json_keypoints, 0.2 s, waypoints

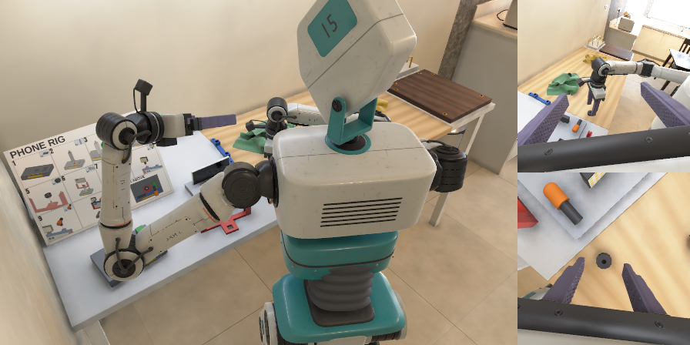R 413 102 55, 0 0 -100, 93 -37 0, 67. L 216 301 417, 63 -69 -35, -60 -72 35, 128. Base. Camera -632 285 954, 76 -9 -64, -12 -99 0
{"right": {"points": [413.4, 101.5, 175.4, 372.3, 117.5, 55.6, 453.4, 85.6, 55.2]}, "left": {"points": [140.7, 384.7, 459.8, 171.5, 248.2, 443.1, 260.5, 354.7, 391.8]}, "base": [0.0, 0.0, 0.000]}

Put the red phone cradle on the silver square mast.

{"right": {"points": [412.6, 100.3, 144.5, 372.9, 117.7, 24.3, 454.0, 85.8, 24.6]}, "left": {"points": [141.5, 384.1, 459.7, 172.3, 247.6, 443.1, 261.3, 354.1, 391.8]}, "base": [0.0, 0.0, 0.001]}
